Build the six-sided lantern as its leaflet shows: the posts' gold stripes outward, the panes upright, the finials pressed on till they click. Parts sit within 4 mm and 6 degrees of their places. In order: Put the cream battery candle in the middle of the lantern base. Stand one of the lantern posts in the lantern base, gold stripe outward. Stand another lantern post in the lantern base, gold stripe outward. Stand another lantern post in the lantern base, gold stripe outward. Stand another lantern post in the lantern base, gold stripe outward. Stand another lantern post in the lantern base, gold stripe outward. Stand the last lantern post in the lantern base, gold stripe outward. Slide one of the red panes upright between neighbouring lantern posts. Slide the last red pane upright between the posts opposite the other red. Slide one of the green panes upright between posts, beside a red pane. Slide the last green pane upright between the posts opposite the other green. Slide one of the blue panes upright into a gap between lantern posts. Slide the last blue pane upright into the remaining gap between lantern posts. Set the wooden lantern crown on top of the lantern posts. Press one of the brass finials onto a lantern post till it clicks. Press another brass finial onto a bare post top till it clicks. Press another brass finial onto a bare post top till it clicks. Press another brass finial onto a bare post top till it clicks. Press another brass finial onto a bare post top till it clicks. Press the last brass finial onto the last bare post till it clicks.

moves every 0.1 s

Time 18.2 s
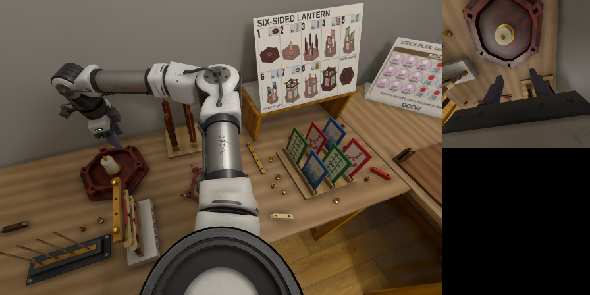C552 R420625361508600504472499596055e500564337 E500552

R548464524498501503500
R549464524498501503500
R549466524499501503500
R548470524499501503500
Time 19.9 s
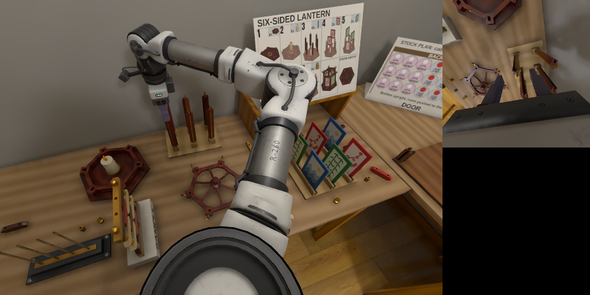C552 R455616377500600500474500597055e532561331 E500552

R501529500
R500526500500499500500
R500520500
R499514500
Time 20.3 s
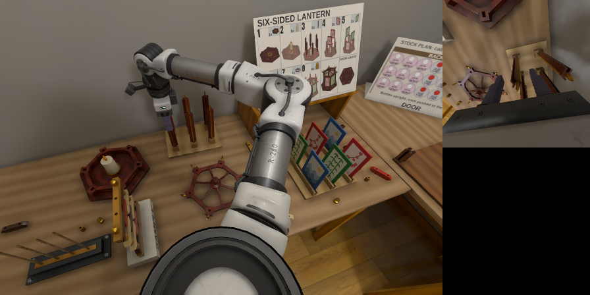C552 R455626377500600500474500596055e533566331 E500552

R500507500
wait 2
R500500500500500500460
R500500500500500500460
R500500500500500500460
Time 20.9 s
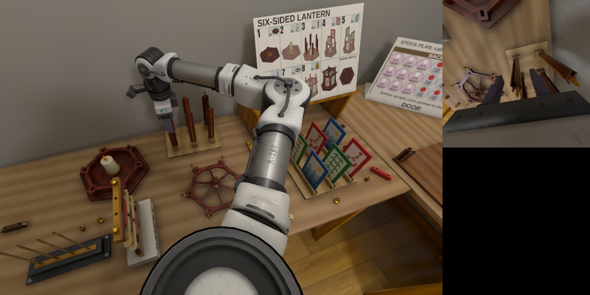C552 R455628377500600500474500596055e533567331 E500552

hold
R500500500500500500460
R500500500500500500472
hold
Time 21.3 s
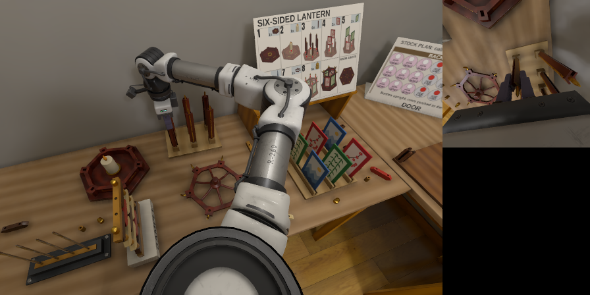C552 R455628377500600500474500596017e533567331 E500552

hold
R500498500
R500490500
R500479500
R500471500
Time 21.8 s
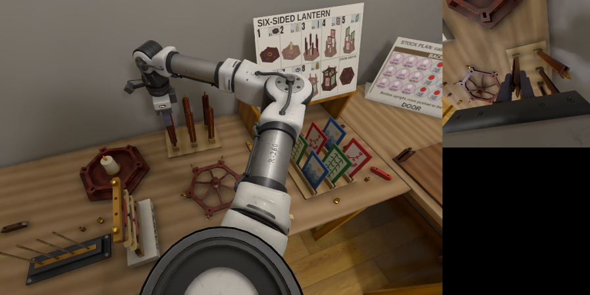C552 R455622377500600500474500596017e533564331 E500552

R496468500
R481468498500497500500
R462471496500494500500e470490508
R448479494500492500500
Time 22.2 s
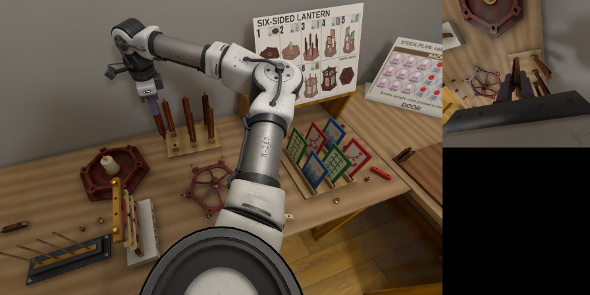C552 R445610376500600500468500595017e526559333 E500552

R440487493500491500500
R438492493500490500500
R437495493501490500500
R437497493501490500500
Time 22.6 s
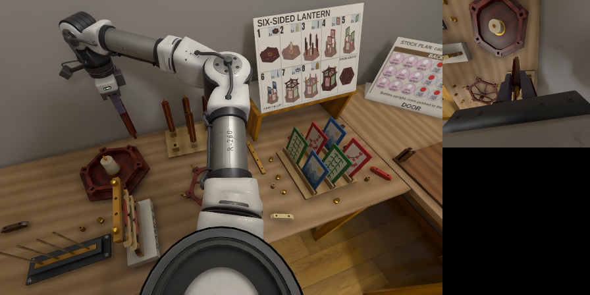C552 R419607374500600500455500589017e503557336 E500552

R437499493501490500500
R440502493500490501500
R444506494500491501500
R455512495501493500500
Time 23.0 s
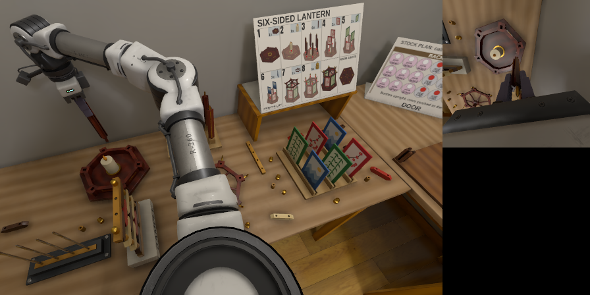C552 R394608371500600500443500582017e478558334 E500552

R467516497501495500500
R482517499
R493515500
R499509500
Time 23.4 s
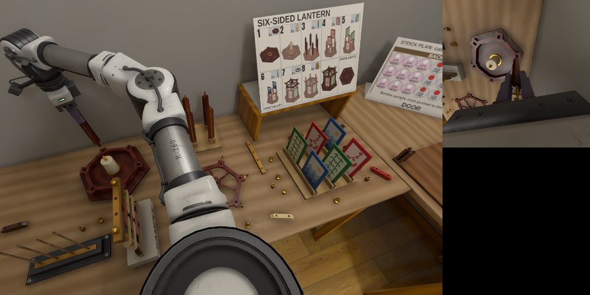C552 R387614370500600500441500581017e468562331 E500552

R500503500500499500500
hold
R500500500500500500500
R500501500
R501505500
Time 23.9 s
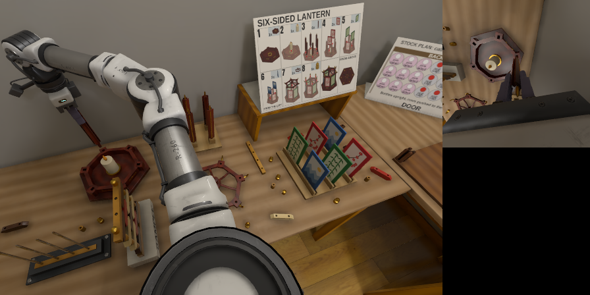C552 R387615370500600500441500580017e468562332 E500552

R501510500
R500513500
R500512500
R500509500
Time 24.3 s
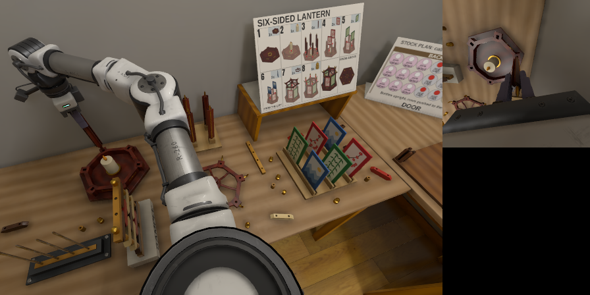C552 R387619370500600500441500580017e469565332 E500552

R500508500
R500509500
R500512500
R500513500
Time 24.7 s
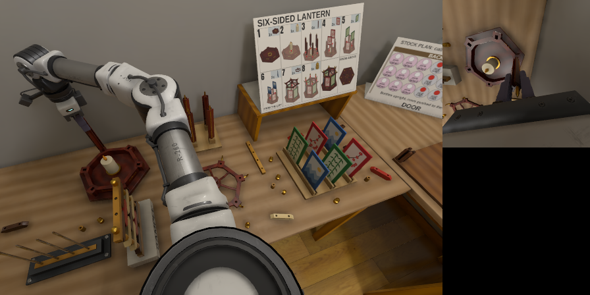C552 R387623370500600500441500580017e469567332 E500552

R500512500
R500508500
hold
hold
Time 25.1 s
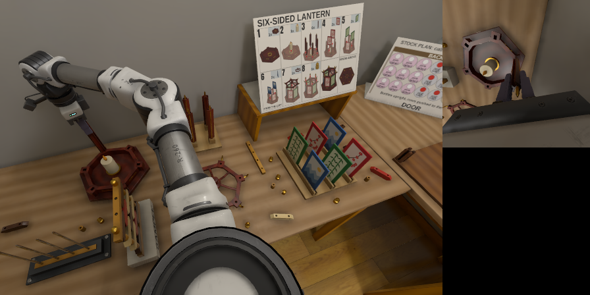C552 R387627370500600500441500580017e469568332 E500552

R500501500500499500532
hold
R500501500500500500500
hold
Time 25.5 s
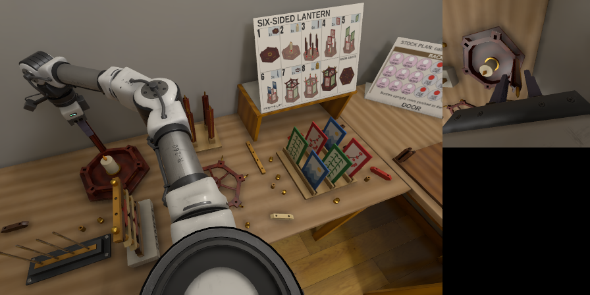C552 R387627370500600500440500580041e469568332 E500552

hold
hold
R500494500
R500483500
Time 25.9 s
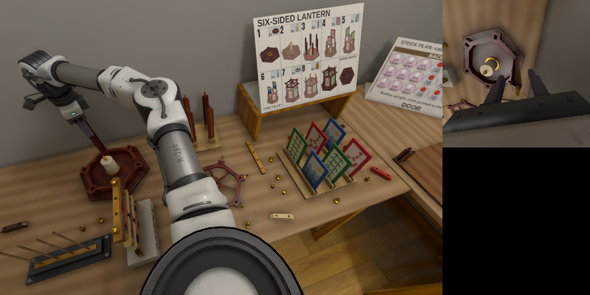C552 R387625370500600500440500580049e469568332 E500552

R508472504500496500500
R523465511501488500500
R539466518502479500500
R550473522503473500500
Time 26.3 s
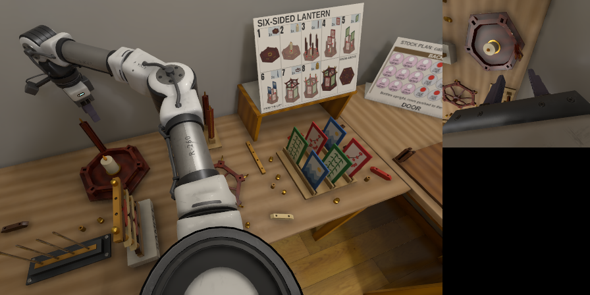C552 R399612375500600503424498565049e477561334 E500552

R555480525504470500500
R557484526504469500500
R558487526503469499500
R558489526503469498500
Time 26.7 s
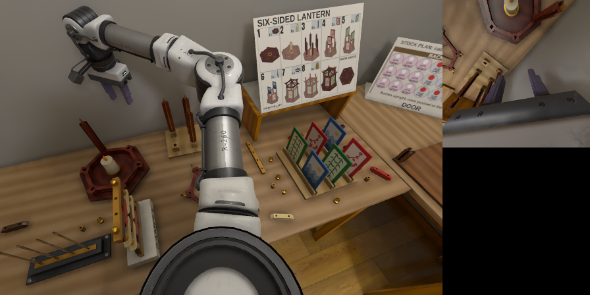C552 R423605386498600508403496526049e499557337 E500552

R557491525504469498500
R555494524504470498500
R549501522504473497500
R539508518503479497500
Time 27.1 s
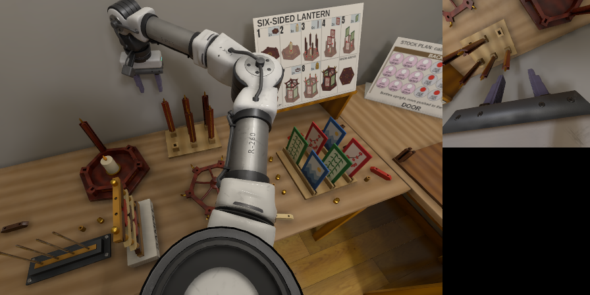C552 R445604395497599513401499485049e517557335 E500552

R525513511502486498500
R513515506501493499500
R505512502
R501506500500499500500
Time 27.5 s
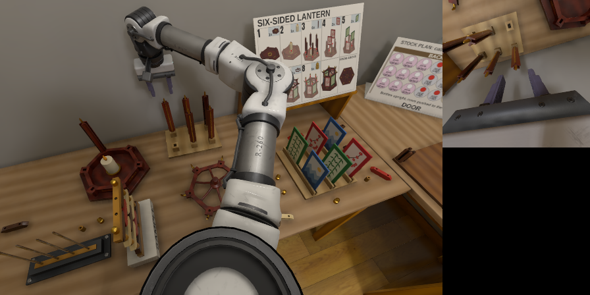C552 R450609398497599514403500475049e522560334 E500552

hold
R499500500
hold
R499505500
R500512500
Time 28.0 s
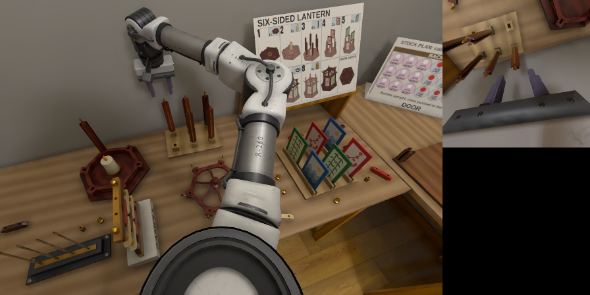C552 R450610398497599514403500475049e522560334 E500552

R500520500
R500527500
R500530500
R500528500
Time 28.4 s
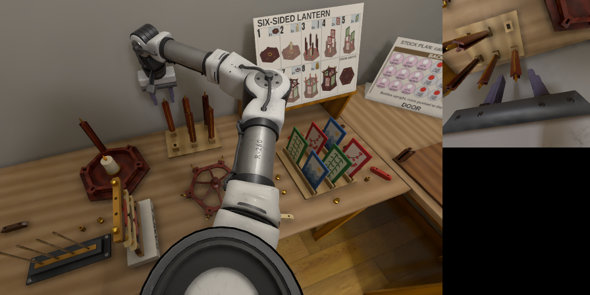C552 R450620398497599514403500475049e523565334 E500552

R500523500
R500517500
R500510500e501509500
R500505500
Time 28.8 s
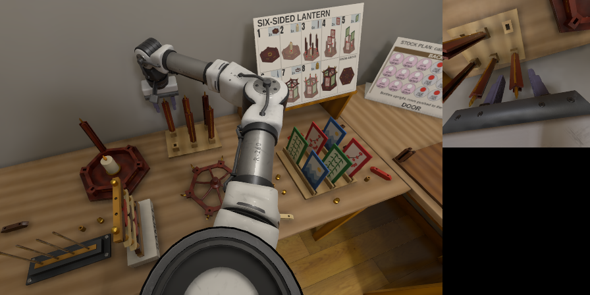C552 R450628398497599514403500475049e523569335 E500552

hold
hold
R500499500500500500460
R500500500500500500460
R500500500500500500460
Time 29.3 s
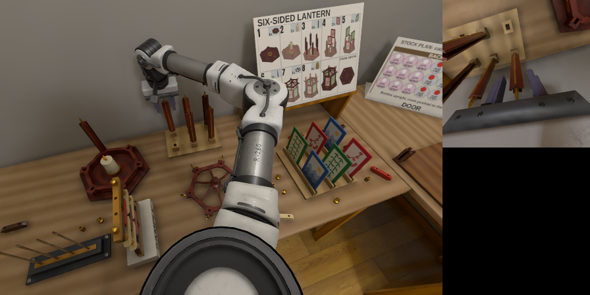C552 R450628398497599514403500475038e523570335 E500552

R500500500500500500460
R500500500500500500469
hold
R500498500
R500490500
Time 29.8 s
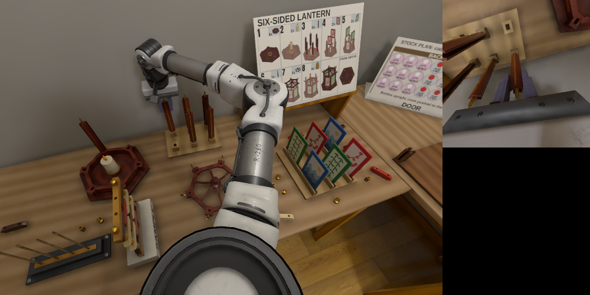C552 R450628398497599514403500475024e523570335 E500552

R500479500
R500471500
R498467499500502500500
R488463493499508500500
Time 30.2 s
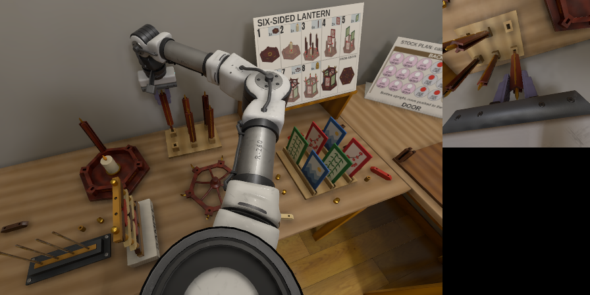C552 R450617398497599514403500476024e523564334 E500552

R477461484498516500500
R464468475498524500500
R455478469498530501500
R450488466498534500500
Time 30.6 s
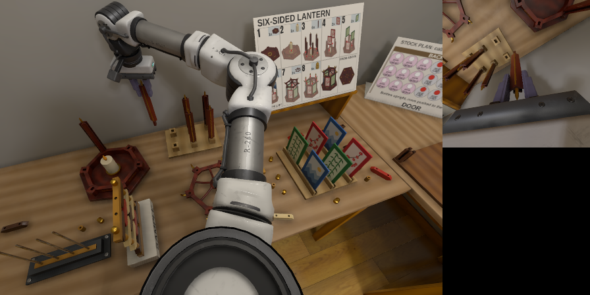C552 R436604388500599512400499508024e513556335 E500552

R449492465498535500500
R449495464498535500500
R449496464499535500500
R449497465499536500500
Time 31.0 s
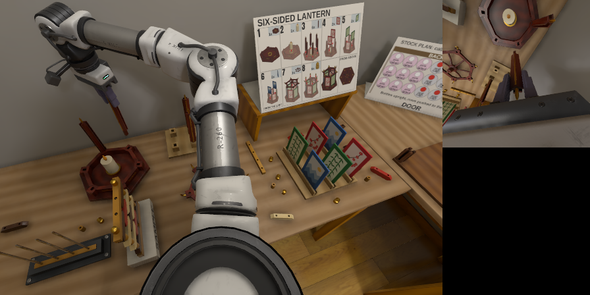C552 R414601374505600508417500556024e494553335 E500552

R449498465500536499500
R449499465501536499500
R449502465501535499500
R453509467501533498500
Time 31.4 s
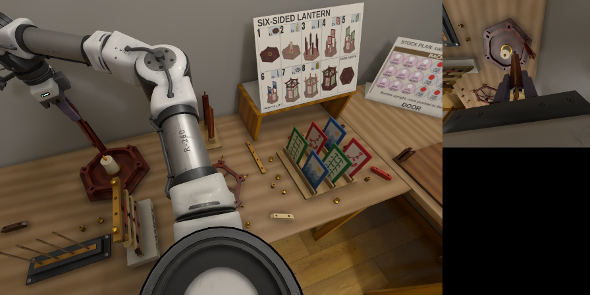C552 R392601359510599504456501590024e472552331 E500552

R458517470502529498500
R469524479502521499500
R481527487501513500500
R492524494500507500500
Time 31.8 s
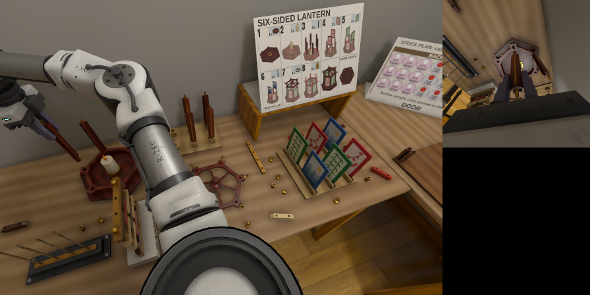C552 R379610350513599502486500599024e458557326 E500552

R497517498
R499508499
R500502500
R500500500
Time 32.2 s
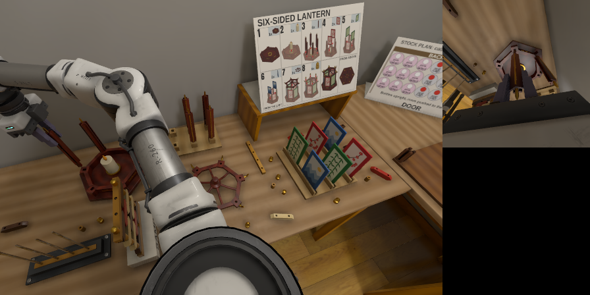C552 R378614349513599502489500599024e457559326 E500552

hold
R500501500
R500505500
R501510500
R501513500
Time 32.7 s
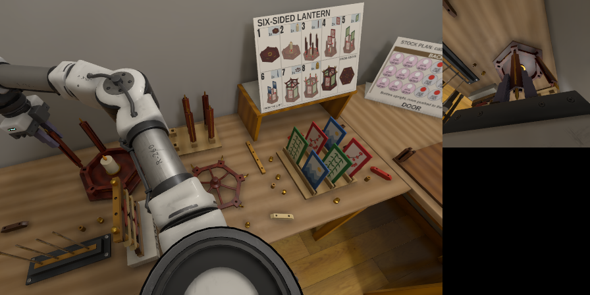C552 R378616349513599502489500599024e457560326 E500552

R500512500
R500509500
R500507500501501500500
R500509500
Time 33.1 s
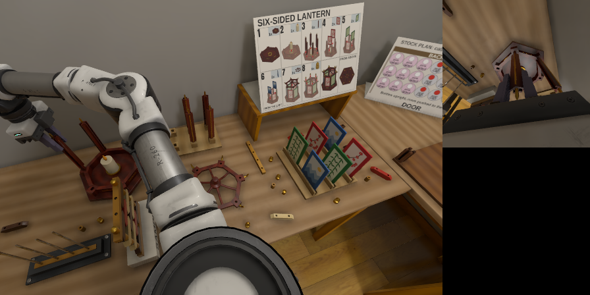C552 R378621349513599502489500599024e458562327 E500552

R500512500500500500500
R500514500
R500513500
R500508500
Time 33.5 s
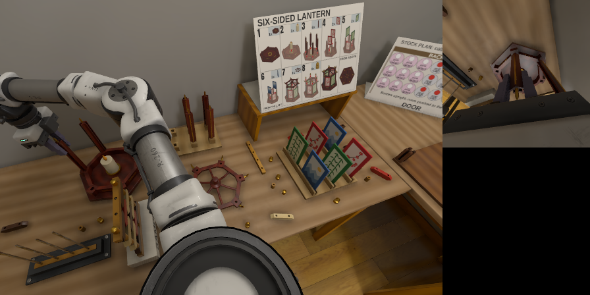C552 R378626349514599502489500599024e458564327 E500552

hold
hold
R500501500500500500525
hold
hold
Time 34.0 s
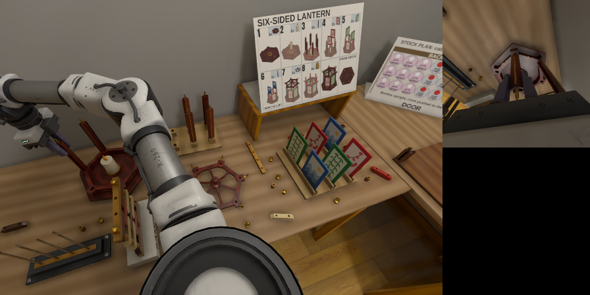C552 R378627349514599502489499599029e458565327 E500552

hold
hold
hold
R500494500
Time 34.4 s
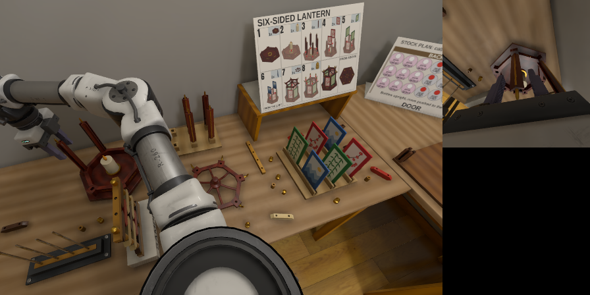C552 R378627349513599502489499599049e458565327 E500552

R500483500
R504469503500497500500
R513457509499493500500
R526456516499486501500
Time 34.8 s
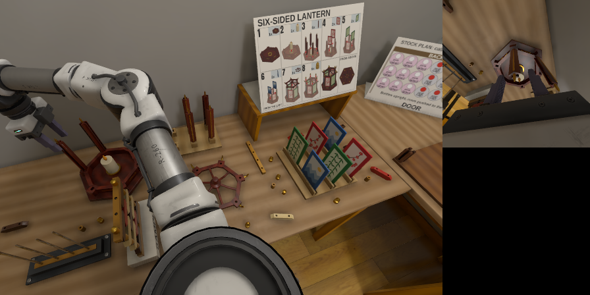C552 R380615351513599502484500599049e460559328 E500552

R539465524499479501500
R549477530499474502500
R553486533498471502500
R554492533498470501500
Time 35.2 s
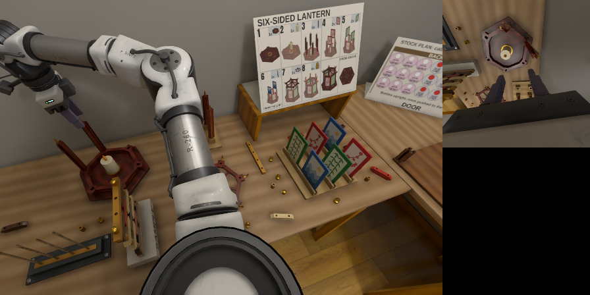C552 R399604362509599505451500587049e480553333 E500552

R555495533499470501500
R555496533500470501500
R555497533500470500500
R555497533500470500500
